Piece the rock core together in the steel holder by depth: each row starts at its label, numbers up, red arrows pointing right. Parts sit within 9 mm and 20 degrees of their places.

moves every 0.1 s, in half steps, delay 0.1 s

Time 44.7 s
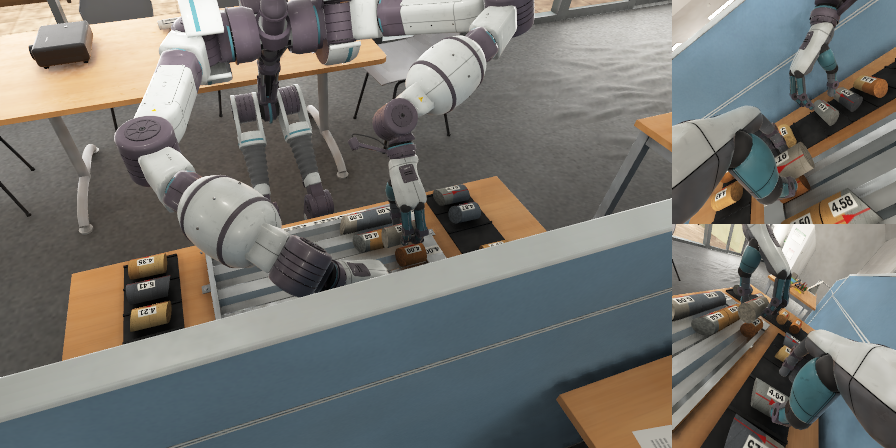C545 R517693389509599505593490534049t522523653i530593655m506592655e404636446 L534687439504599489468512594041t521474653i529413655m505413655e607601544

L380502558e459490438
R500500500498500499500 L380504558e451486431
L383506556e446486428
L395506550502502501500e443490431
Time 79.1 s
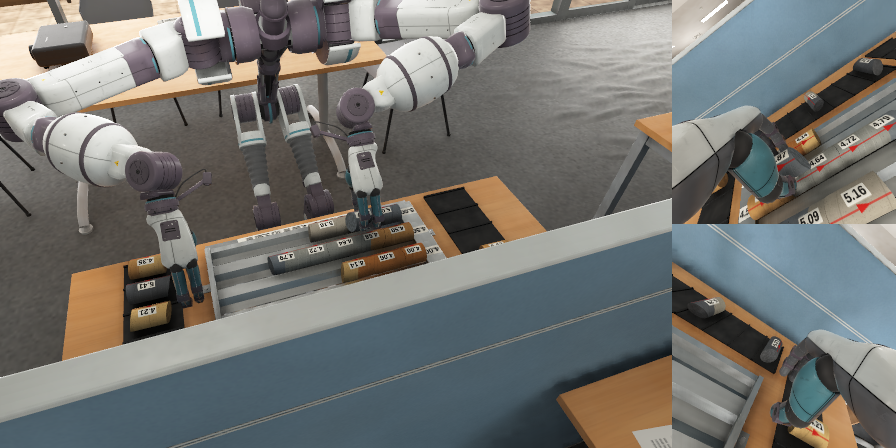C545 R418691400503599490529490405049t521524654i530592655m506593655e309634493 L511687446503599490470510595041t522472653i530411655m505411654e597602528

R406508473 L380500457
R430508481 L380502457t502470491m501511497e401510403
R454512487 L380502457499500502500e396504412
R478510495 L379502458e393502421
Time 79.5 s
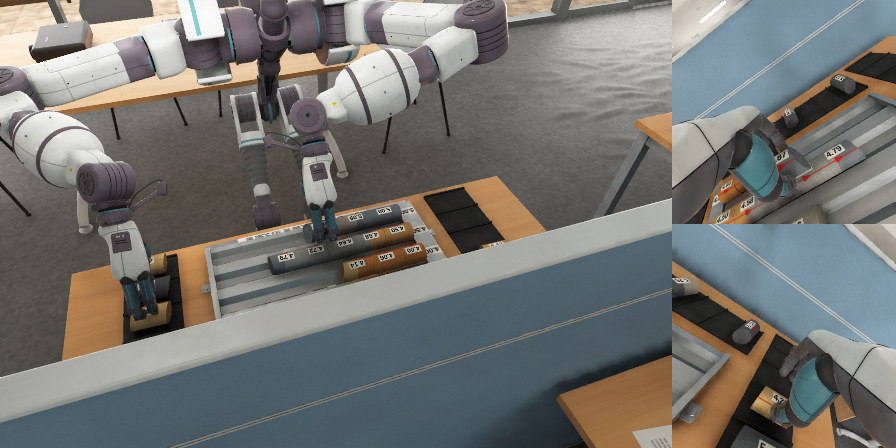C545 R400692395503599490529489405049t521524654i530592655m506593655e304632501 L485687437503599490470510595041t521472653i530411655m506411654e576603507

R492506499 L383504460e393510427
Re500498500 L394502463498498499500e402512439
L411502469e414508453
L437514480e437518467
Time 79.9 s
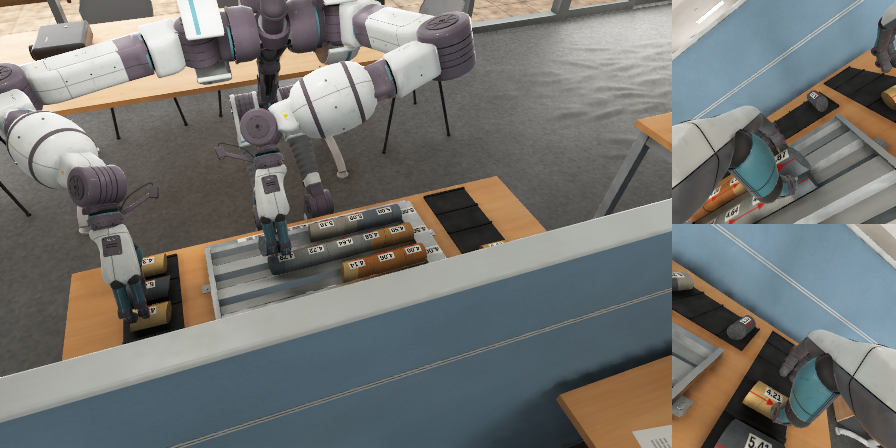C545 R398693394503599490529489405049t521524654i530592655m506593655e303633501 L462688428504599491469510594041t521472653i530411655m506410654e555605493

L459506483e464508482
L481508494e480504491
Re500500500
Le502500501
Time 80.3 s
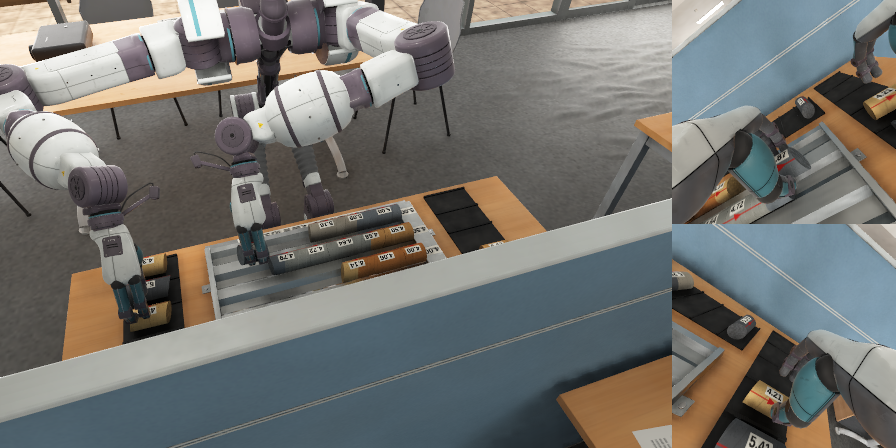C545 R398694394503599490529489405049t521524654i530592655m506593655e303634502 L454691425504599490469510594041t521472653i530411655m506410654e549606490

hold
hold
hold
hold
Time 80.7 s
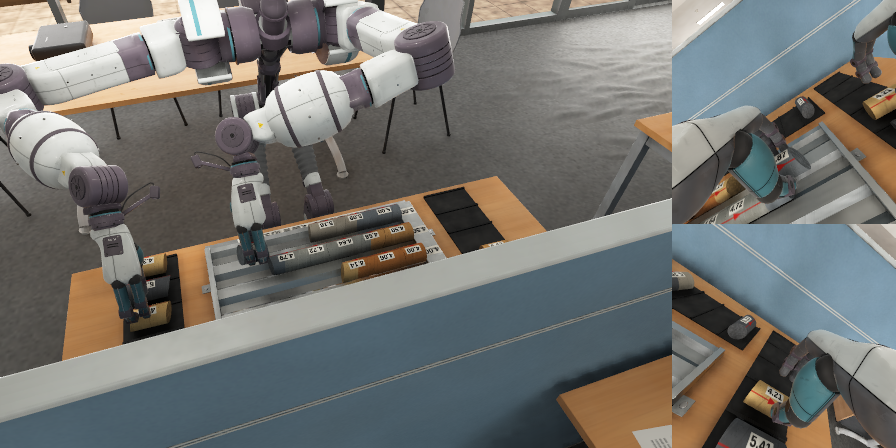C545 R398693394503599490529489405049t521524654i530592655m506593655e303633502 L454690425503599490469511594041t521472653i530411655m506410654e550606490

R501520503 L499514502500502500500
R503542505500502500500 L499534502
R501552503 L499550502502502501500
R500548500 L501552498e494526494
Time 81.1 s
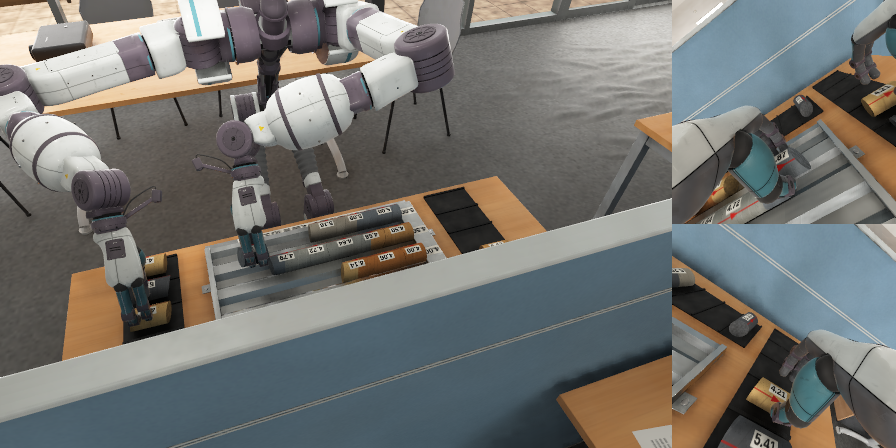C545 R399699395503599490528490405049t521524654i530592655m506593655e304634501 L454695426503599490470511595041t521472653i530411655m506410654e550611490

R500534500 L500546500
R499522502 L502536501
R501512503 L503526505
L505514504
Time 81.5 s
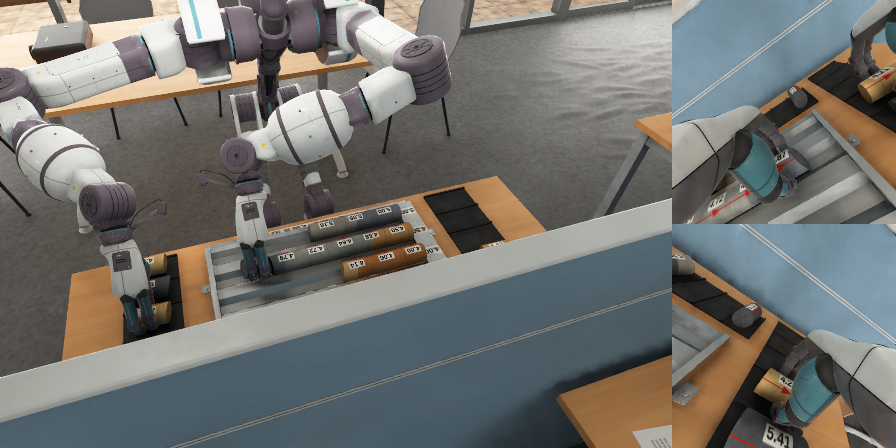C545 R398706395503599490528490405049t521524654i530592655m506593655e304635501 L454705426503600491470510595041t521472653i530411655m506410654e549616489

L506506502
R500502500t501499499 L506506502
hold
hold
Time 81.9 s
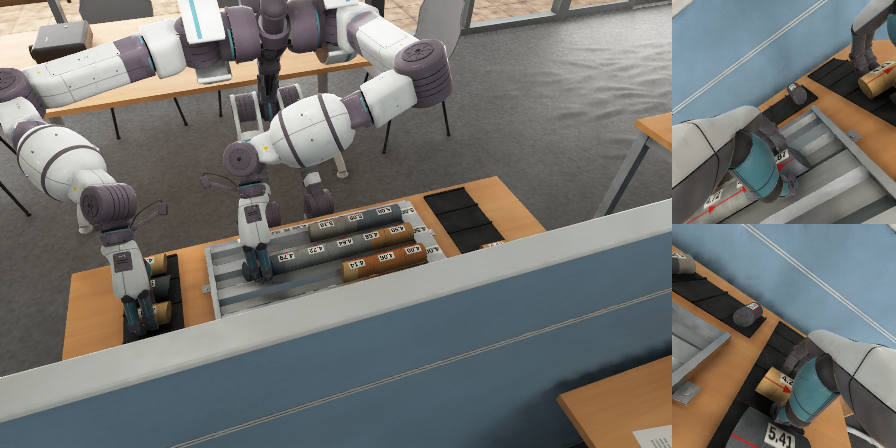C545 R399706395503599490528490405048t521525653i530593655m506593655e304635500 L455706426503600491470510595041t522472653i530411655m506410654e550616489

hold
Rt500500501i500498500m500498500 Lt500478495i499516496m500508498
Rt500503501i500495500m500495500 Lt500492499i500505499m500503499
R500504500t500504501i500495500m500495500 Lt500501500i500499500m500499500
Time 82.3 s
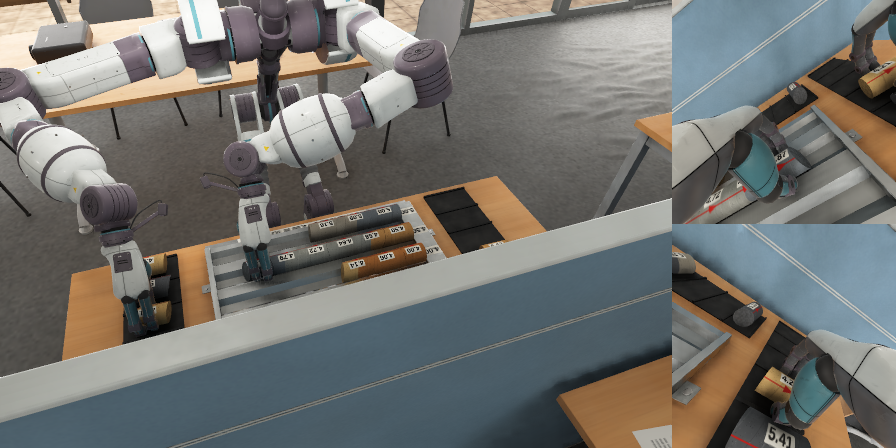C545 R399706395503599490528490405046t521525653i530591655m506591655e304635500 L455706426503600491470510595041t522472653i530410655m506410655e550616489

Rt500501500i500501500m500501500 L502504501
Rt501511498i500494499m500497499 Lt500501500
Rt502522495i500486497m500493498 L500502500t499502500i500501500m500499500
Rt503530492i499479495m500489497 L500494500t499504500i500498500m500498500
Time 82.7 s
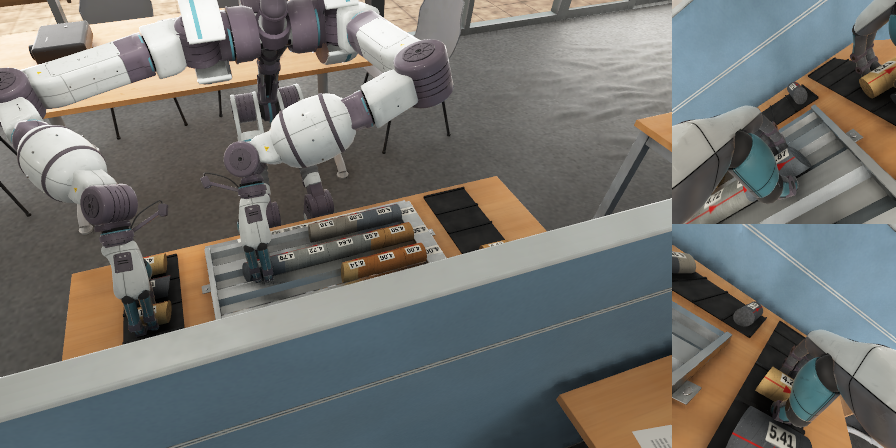C545 R399706395503599490528490405043t521528653i530590655m506591655e304635501 L455706426503600491470510595045t523473653i530408655m506408655e550616489

R500498500 L499482502t499504500m500497500e497482501
R500488500t503530492i499479495m500488497 L500464500t499503500m500499500e501472504
R500474500e497496503 L504452499498502499500m500501500e510468509
R500452500i500480495e499500502 L525446495498510499500t499500500i500501500e536466520
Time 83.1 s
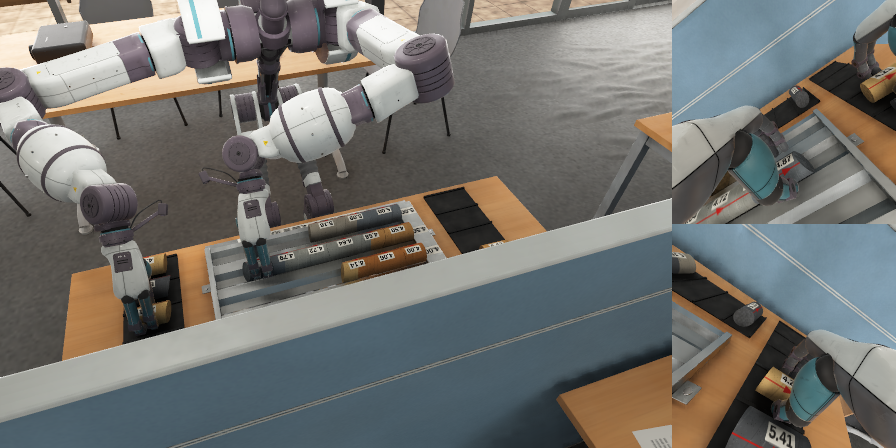C545 R398704394503599490528489405041t521528653i529589655m505589654e304635501 L455699426503599490471511595050t522477653i530406655m506406655e551611490

R505436504t503531491m501490497e497494503 L549454491500522500500e566470536
R523420506e504484495 L583460477499536502500e604476561
R548426514e513488479 L614482472500548500500e630490578
R584452521e528496461 L628492468499554502500e628498590
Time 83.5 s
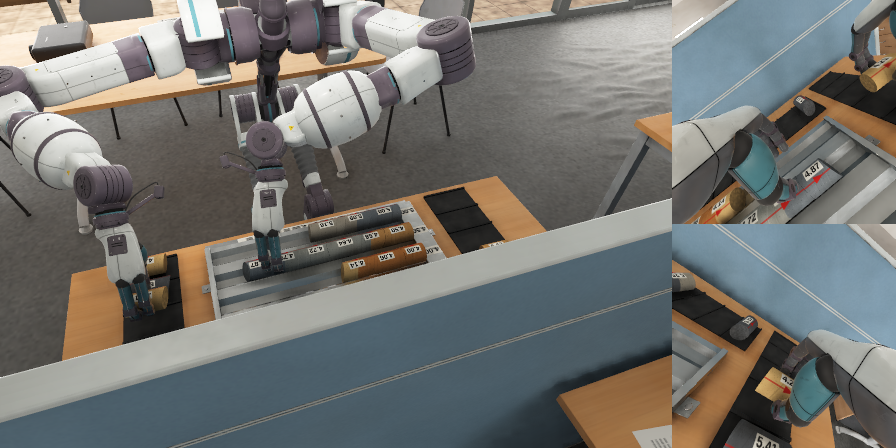C545 R403690396503599490528489405041t521528653i530589655m506589655e304633500 L471691422502599489495511599049t522477653i530407655m506408655e570606501

R609476527500498500500e539504443 L627496466501554503500e618500589
R610492530e547508440 L618496467499550502500e590498580
R601494527e549508440 L608498472499548502500e564478567
R589494525e547504446 L594498476499542502500e542470552
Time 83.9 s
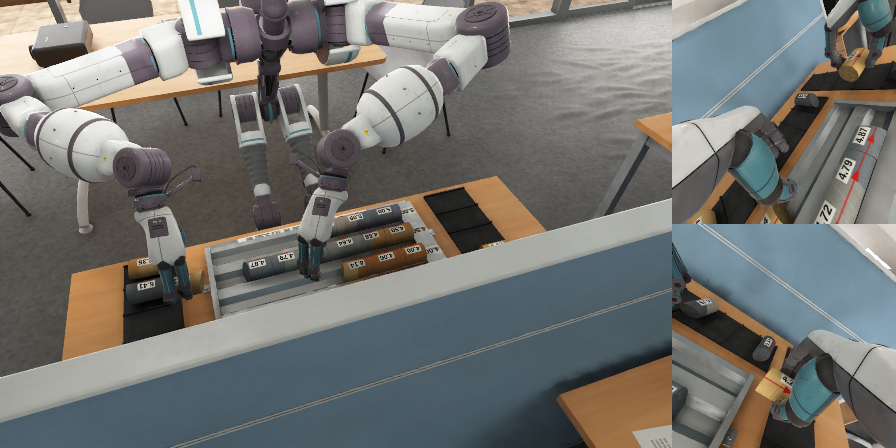C545 R425687402503599490529489405041t521528653i530589655m506589655e314634488 L496691416498600490532510594049t521477653i530407655m506408655e589604517

R577494523 L581496476499534502500e528480536
R568496518500498500500 L572498479499530502500
R566498517 L569498481499528502500e534540526
R568498518 L572500479499530502500e544586527
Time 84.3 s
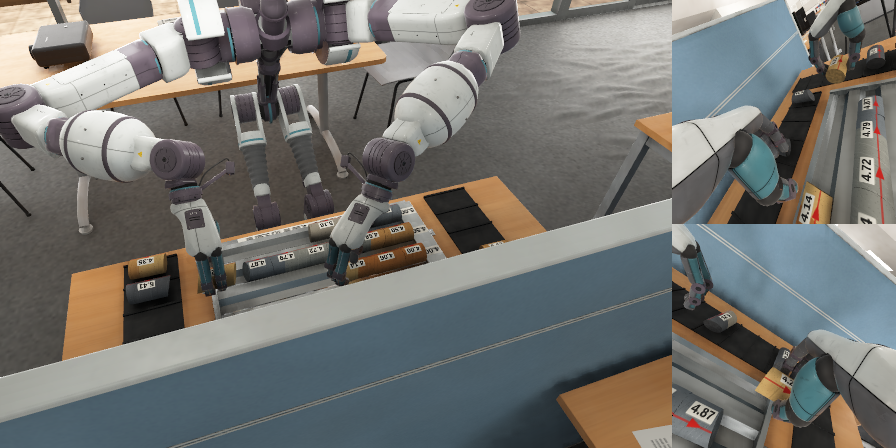C545 R440687406503599490530489405041t521528653i530589655m506589655e322635479 L511690411495599491553510584049t521477653i530407655m506408655e595604524

R572498519 L576502479499532502500e541614524
R575498520 L578504479500534500500e528612518
R581496522500498500500 L585502477500536500500
R591500525e574508448 L597506475500542500500
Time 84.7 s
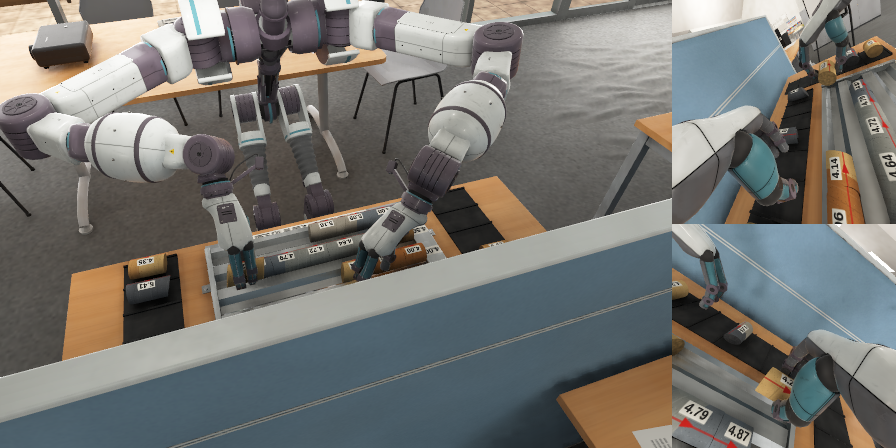C545 R456687411503599490530489405041t521528653i530589655m506589655e334637469 L528691407492599493572510569049t521477653i530407655m506408655e601626528

R602502529e586504444 L604506471500544500500
R614502531e599506442 L600510472500544500500
R616502531500498500500e601508447 L586512475499538497500
R604504530e592508456 L561514482499528497500
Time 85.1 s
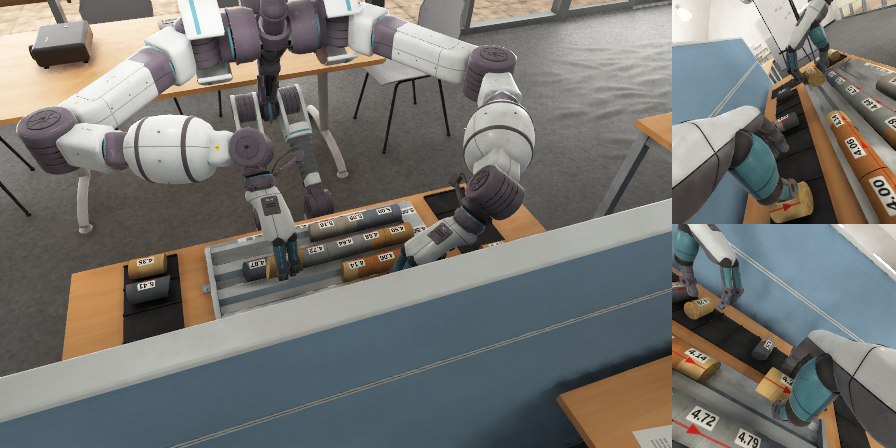C545 R479688417503599490531490405041t521528653i530589655m506589655e354638458 L548693402489599495589512543049t521477653i530407655m506408655e597636523

R582506525e576508468 L537512489501518496500
R558510517e557512479 L516508495
R539510511e538508487
Re516502495 L498498499501500498500
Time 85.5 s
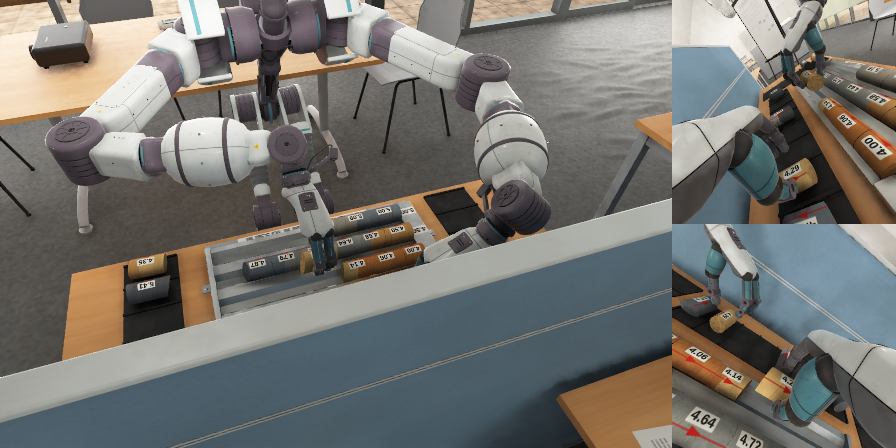C545 R493690421503600490531490405041t521528653i530589655m506589655e367640453 L553694401490599496593511536049t521477653i530407655m506408655e593637519

R503498503
hold
R500498500 L499500502
R501502498 L500504500
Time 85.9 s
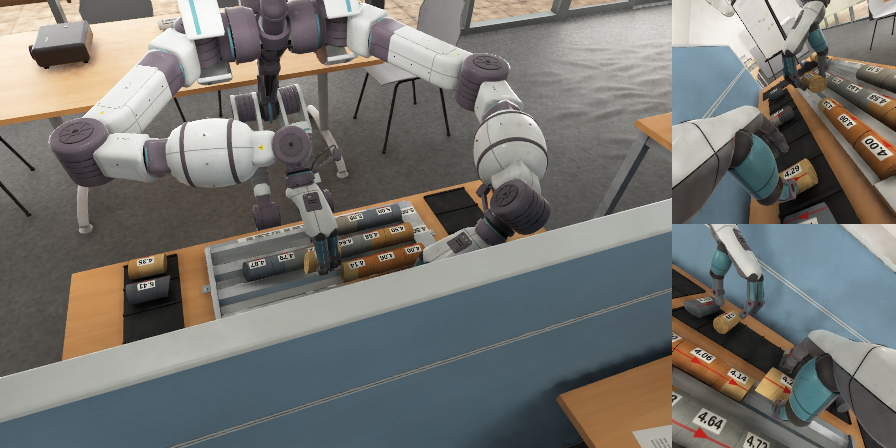C545 R494690421503599490531490406041t521528653i530589655m506589655e367640452 L553694401490599496593511536049t521477653i530407655m506408655e593637519

R503516499 L503518499
R503534499 L501534498
R501548498 L500544500
R500550500e497522503 L500542500
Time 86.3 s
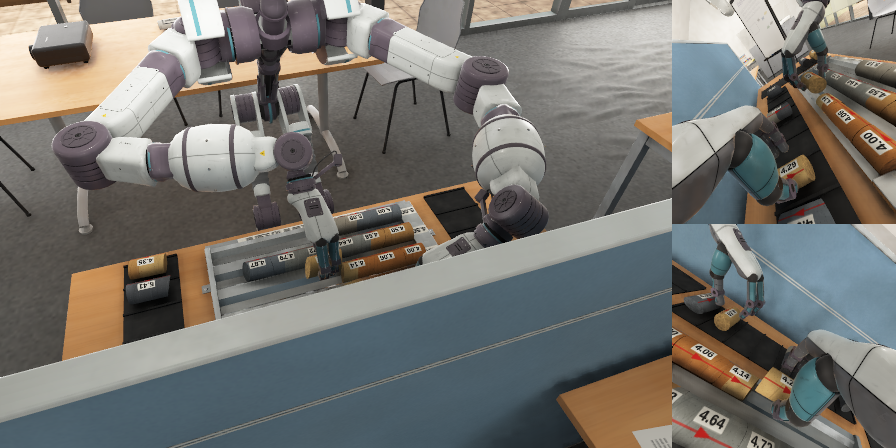C545 R494697421503599490531490406041t521528653i530589655m506589655e368644453 L553700401490599497593511536049t521477653i530407655m506408655e593641518

R502544501e499518502 L500532500
R503534503e499518502 L500518500
R503522503e502512501 L499510502
R505512504e500506500 L499504502
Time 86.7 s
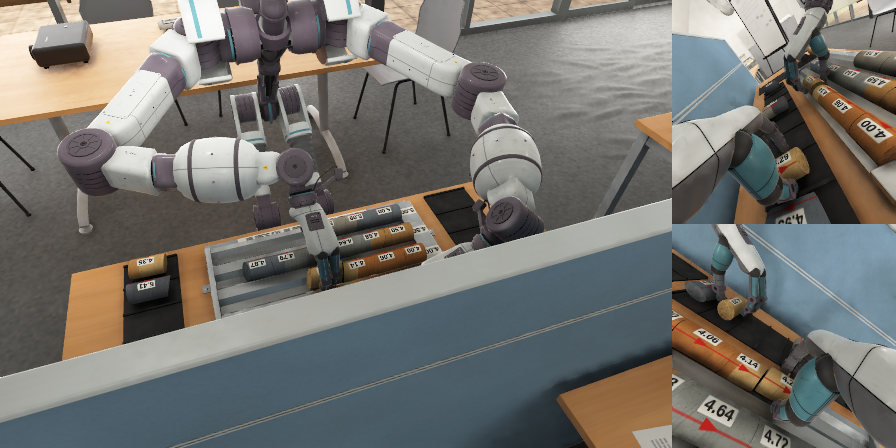C545 R494705421503599490531490406041t521528653i530589655m506589655e368648453 L554705400490599496593511536049t521477653i530407655m506408655e592643518

R506506502e503502499
R506504502e503502499 L500500500
Re503500499
hold
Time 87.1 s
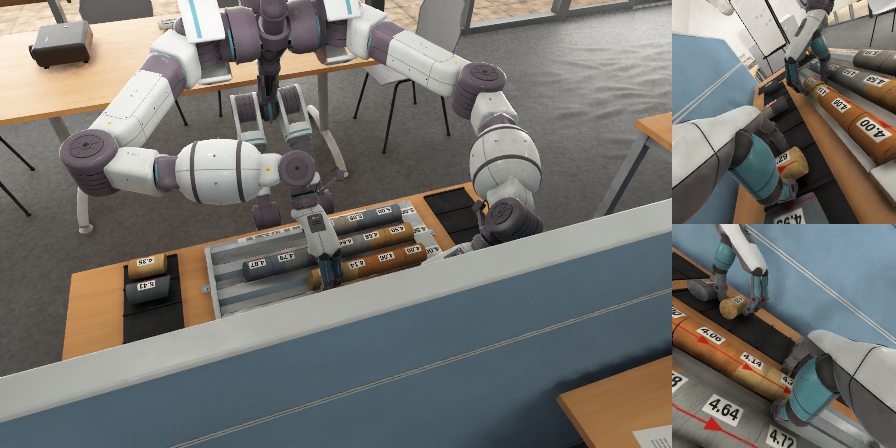C545 R495706421503599490531490406041t520528653i530589655m506590655e369648453 L553705401490599496593511536049t521477653i530407655m506408655e592643518

hold
Rt502520495i500487497m500493498 L498504499t500498501i500504500m500503500
R502500501t500505499i500497499m500498499 L498508499t500496501i500507500m500505500
Rt500499500i500501500m500501500 Lt500501500m500505500
Lt500501500m500505500
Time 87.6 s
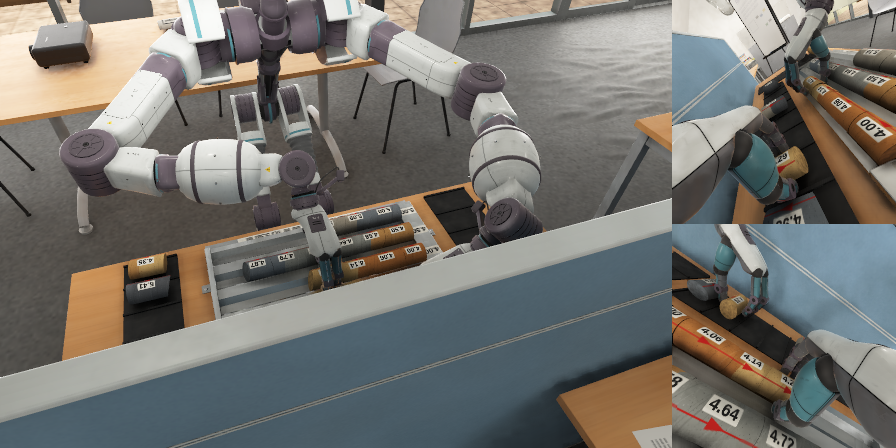C545 R495706421503600491531490406043t520527653i530590655m506590655e369648453 L553706401490599497593511536045t521476654i530411655m506411655e592644518

Rt500499500i500501500m500501500 Lt500491498i500505498m500501499
R500498500 Lt501478496i500511497m500504498
R500490500t501497500i500503500m500503500 Lt503467492i499518495m500507497
R500478500 L500498500t503467491i499520495m500509497
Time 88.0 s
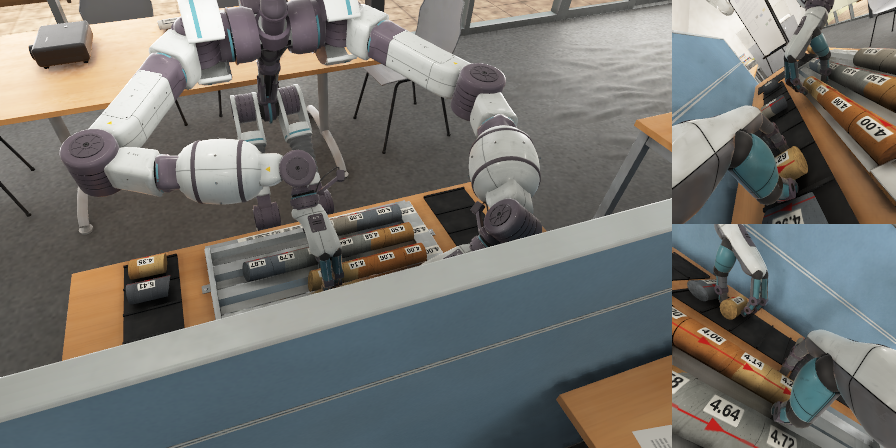C545 R495705421503599490531490406046t520525653i530591655m506592655e369648453 L553706401490599497593511536042t521475653i530413655m506412654e592644518

R500464500i500502500m500501500 L500488500m500510497
R496452501i500499500m500499500 L500474500t503469492i500521494
R473446504i500499500e471470505 L500452500e506472502
R446450505e444468516 L495434503500498500500e509462505
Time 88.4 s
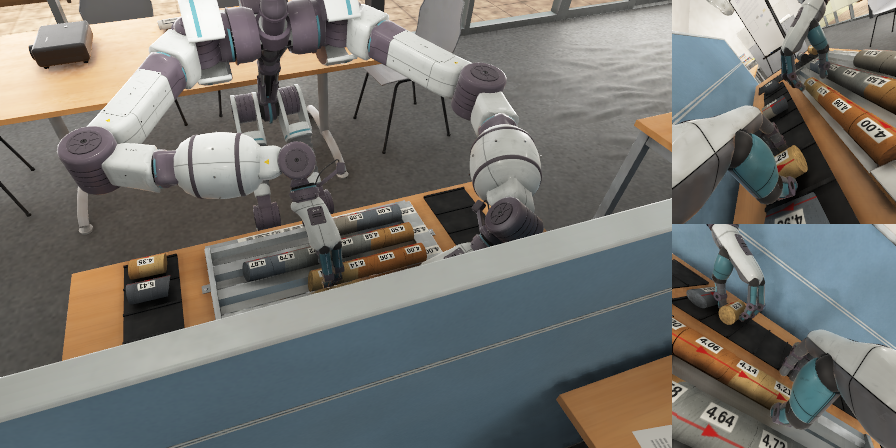C545 R495697421503599490531490406050t521523653i530593655m506593655e367643453 L553703400490599497593511536041t521474653i530413655m506412654e593641518

R405466507t501500500e407476533 L475424506500486500500e521458519
R379484511e383484550 L451428509500472500500e531456533
R377494510500502500500e384490559 L428452514500460500500e538448540
R392494509e399490558 L414476518500450500500e532440538
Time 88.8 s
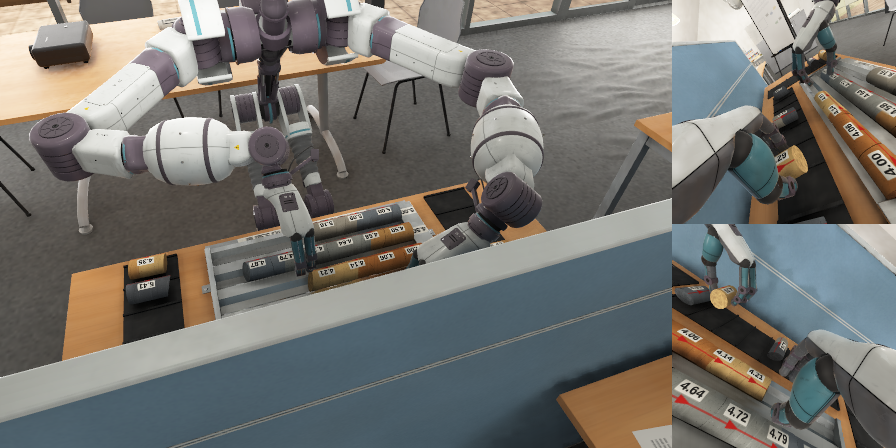C545 R474691423503599490531489406049t521523653i530592655m506593655e345639462 L546689401491599495587510548041t521474653i530413655m506412654e598631524

R405498509e412490558 L411492521500448500500e522436528
R416498506e424490553 L420494518499454502500e507436517
R427500506502502501500e436492549 L428496514499460502500e496434505
R431498505e442492548 L432498514499462502500e487430496
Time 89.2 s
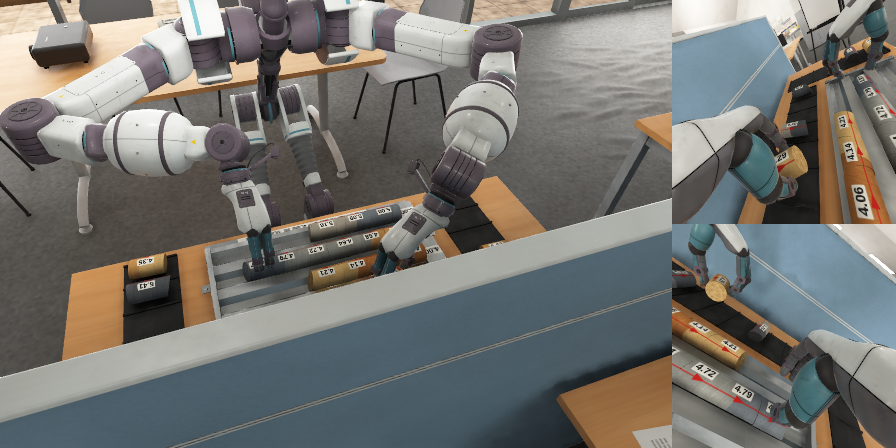C545 R455690425503599489530489405049t521523653i530592655m506593655e328638474 L529687405494600493565509576041t521474653i530413655m506412654e600617527

R431498505e443490551 L432496514499464502500e478426489
R433500505e445490552 L434498514500466500500e474440483
R435500506 L436498515500464500500e477472480
R435500506500502500500 L437498513500464500500e484510478
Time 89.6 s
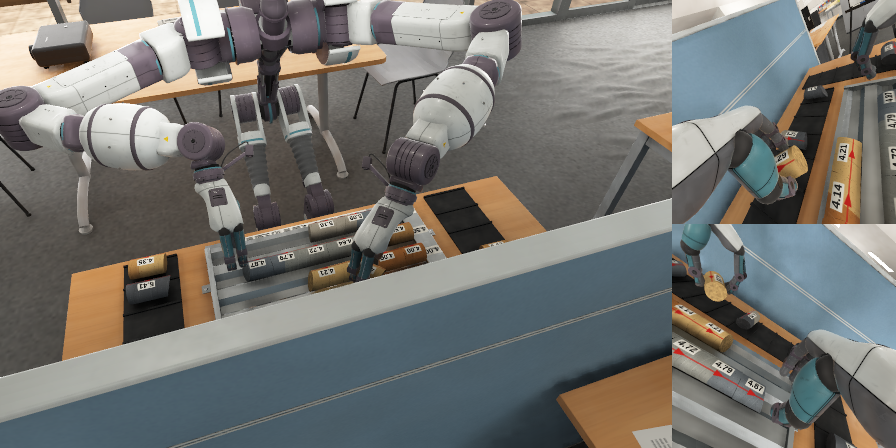C545 R441690426503599490530489405049t521523653i530592655m506593655e316635485 L516687407496600491542510590041t521474653i530413655m506412654e595606524

R430500507 L435498512500462500500e484536472
R411502509 L417504517501452498500
R386502507502502501500 L395502518501438498500e439558428
R367504509 L386500520498436499500
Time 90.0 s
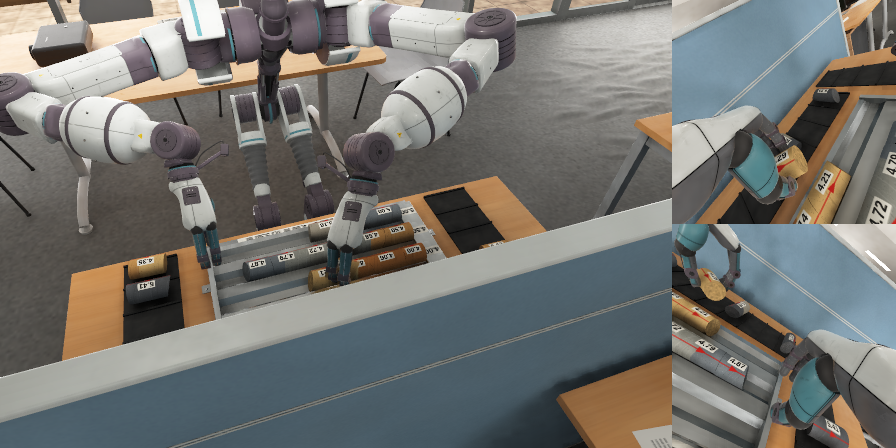C545 R424690427503599490529489405049t521523653i530592655m506593655e303633502 L500688410498600491511510599041t521474653i530413655m506412654e588614514

R363506512500502500500 L399508520500442500500
R376506512 L424510513501456498500
R395506512 L448516510501470496500e430504450
R424510509 L473512506501484498500e457500471
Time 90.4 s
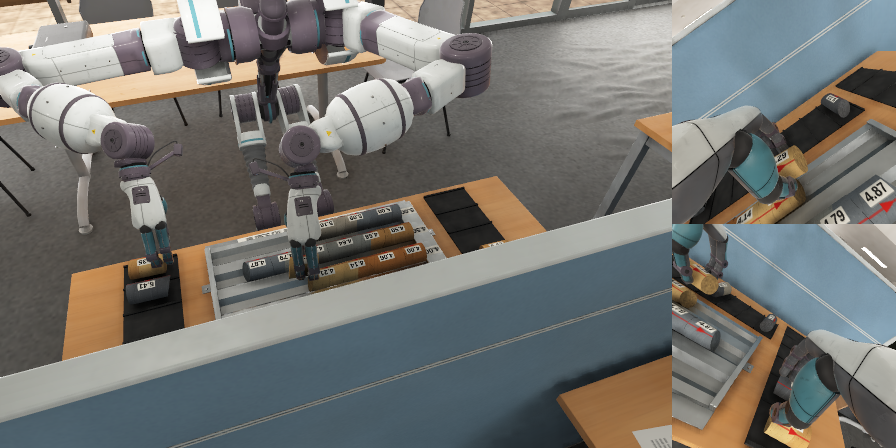C545 R396691429503599489528489405049t521523653i530592655m506593655e291628527 L481689414502599490473510596041t521474653i530413655m506412654e572619500

R446514504 L491504501501494498500
R470510501502502501500
R489504501
L499500502
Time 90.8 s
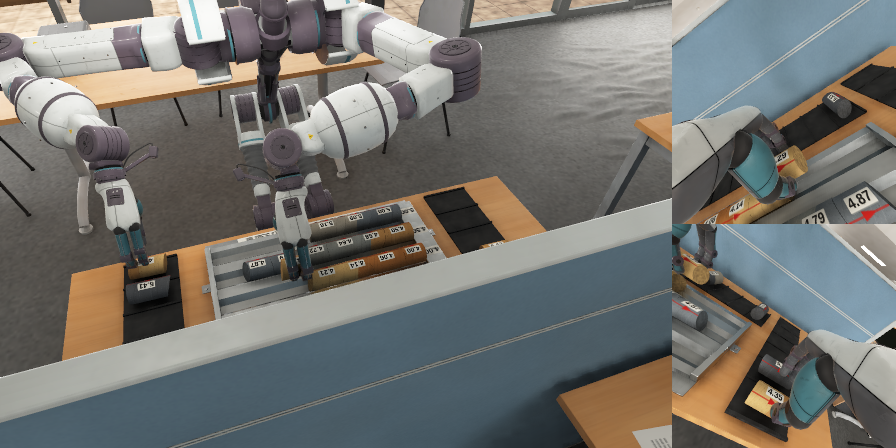C545 R387693430503599490527490404049t521523653i530592655m506593655e289627533 L479690414503599490469511594041t521474653i530413655m506412654e570619499

hold
hold
hold
R503516503 L499514497
R503534505 L497532497500502500500
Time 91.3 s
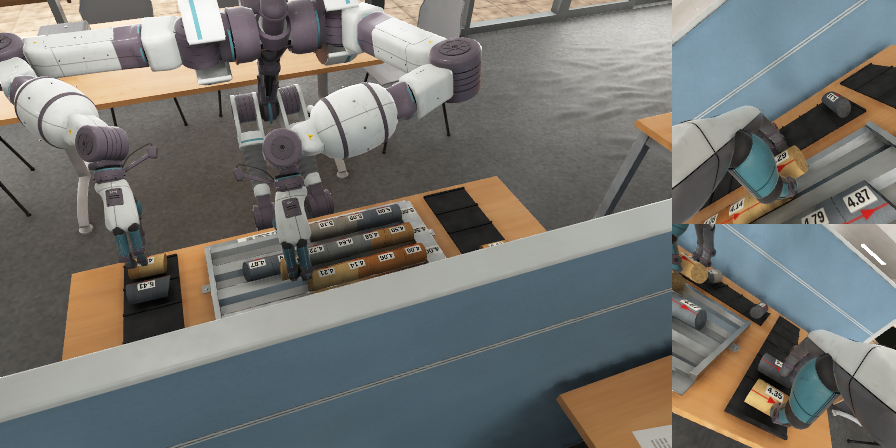C545 R387694430503599490527490404049t521523653i530592655m506593655e289627533 L478690414503599490469511595041t521474653i530413655m506412654e570620499

R503546503500502500500 L499546497e499522497
R500546500 L500550500e499524497
R499536502 L500546500e497526497
R499522502 L501540503e497524497
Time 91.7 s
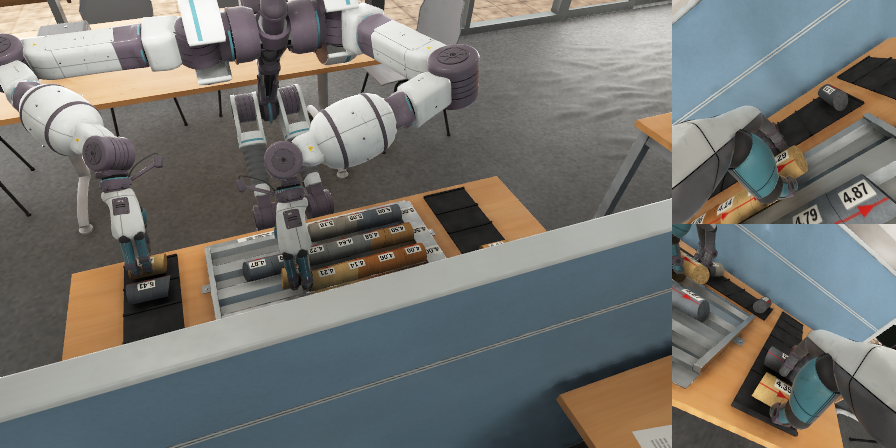C545 R387703431503599490526490404049t521523653i530592655m506593655e290628531 L478700414503599490470510595041t521474653i530413655m506412654e569625498

R500510500 L502524501e500514500
R500506500 L503514503e500510500
L506504502e505504504
L506506502e507502504
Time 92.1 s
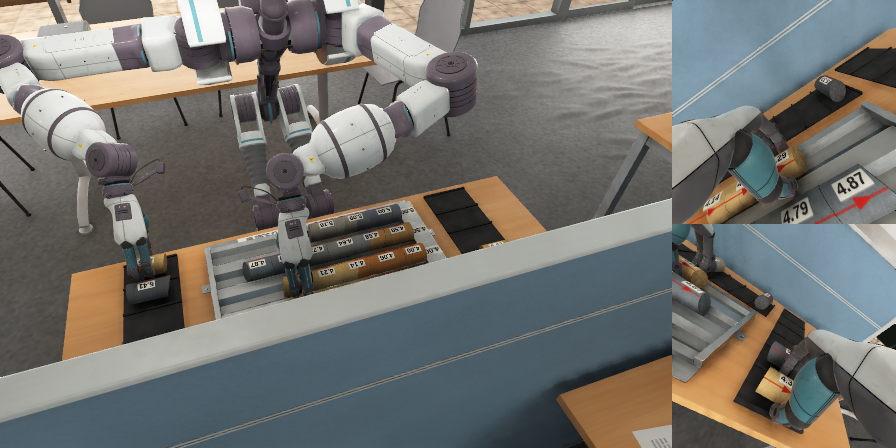C545 R387705431503599490526490404049t521523653i530593655m506593655e290628531 L479706414503599490470511595041t521474653i530413655m506412654e569627498

L504504501
hold
R500500500
hold
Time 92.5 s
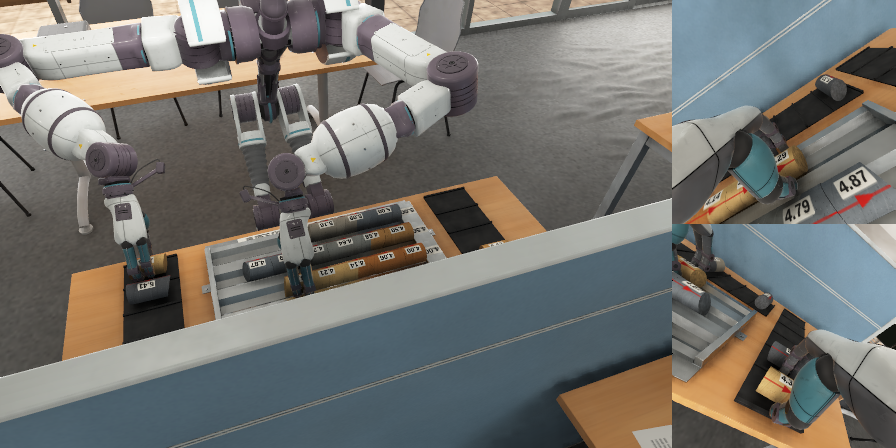C545 R387705431503599490526490404050t521523653i530593655m506593655e290628531 L479706414503599490470510595041t522474653i530413655m506412654e570627498

Rt500502500 L502504501t501476495i499516496m500508498
R500502500t500505500 Lt500492499i500505499m500503499
R500506500 L502502501t500501500i500499500m500499500
Rt500504500
